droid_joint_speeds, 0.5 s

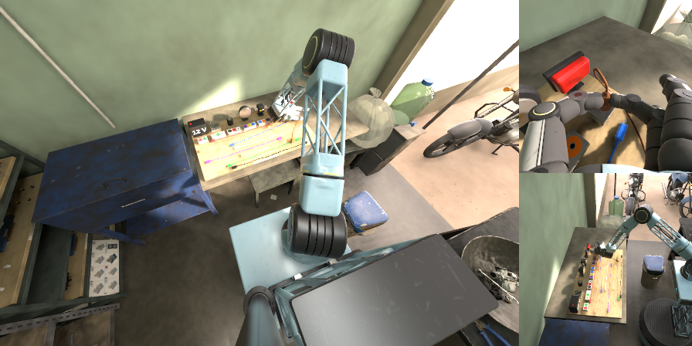R joints 27 57 17 100 51 -53 55, 850 -359 61, 52 -71 -49, -79 -61 4, 5, tips 0 -15 156, 30 95 176, 0 14 159, -30 95 176. Torso joints 553. Camera 3 181 848, 49 -17 -86, -33 -94 0

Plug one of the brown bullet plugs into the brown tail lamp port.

[0.00, 0.04, -0.01, -0.02, -0.02, -0.01, 0.02, 1.00, 0.000, 0.001, -0.003, 0.000, 0.000, 0.000, 0.000, 0.000, 0.000, 0.000, 0.000, 0.000, -0.001]
